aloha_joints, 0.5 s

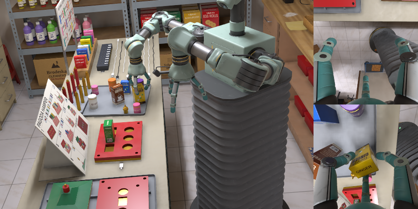R joints 81 93 -89 128 -125 100 75, 296 -450 85, 0 0 -100, -32 95 0, 57, tips 0 -37 147, 31 18 146, -32 18 147. L joints 115 37 -84 107 -112 130 -63, 422 161 329, 0 0 -100, 0 -100 0, 142, tips 0 82 147, 71 -41 147, -71 -41 147. Torso joints 373. Base. Camera 1207 1390 1124, -42 -77 -49, -85 52 -8
[1.999, 0.646, -1.461, 1.872, -1.948, 2.273, -1.094, 1.00, 0.000, 0.082, 0.147, 0.071, -0.041, 0.147, -0.071, -0.041, 0.147, 1.408, 1.628, -1.546, 2.231, -2.186, 1.749, 1.317, 0.40, 0.000, -0.037, 0.147, 0.031, 0.018, 0.146, -0.032, 0.018, 0.147, 0.373, 0.000, 0.000, 0.000]

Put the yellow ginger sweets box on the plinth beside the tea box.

[1.999, 0.647, -1.461, 1.872, -1.948, 2.273, -1.094, 1.00, 0.000, 0.082, 0.147, 0.071, -0.041, 0.147, -0.071, -0.041, 0.147, 1.410, 1.626, -1.545, 2.231, -2.186, 1.751, 1.318, 0.31, 0.000, -0.028, 0.147, 0.026, 0.015, 0.147, -0.025, 0.014, 0.147, 0.373, 0.000, 0.000, 0.000]
